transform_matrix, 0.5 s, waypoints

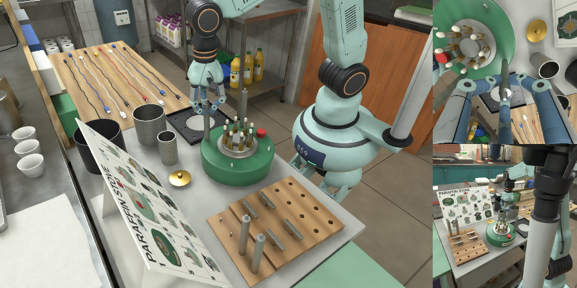R 433 -104 190, 0 0 -100, 64 -76 0, 13, tips 0 -15 146, 13 7 146, -12 7 146. Base. Camera 789 478 627, -43 -64 -64, -83 56 0
matrix: 0.765 0.644 -0.001 0.433 0.644 -0.765 0.003 -0.104 0.002 -0.003 -1.000 0.190; gripper: 0.013; thumb: 0.000 -0.015 0.146; index: 0.013 0.007 0.146; middle: -0.012 0.007 0.146
base: 0.000 0.000 0.000

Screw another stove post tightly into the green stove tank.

matrix: 0.878 -0.478 0.002 0.433 -0.478 -0.878 0.003 -0.105 0.001 -0.003 -1.000 0.189; gripper: 0.000; thumb: 0.000 -0.006 0.142; index: 0.001 0.000 0.139; middle: 0.001 0.000 0.139
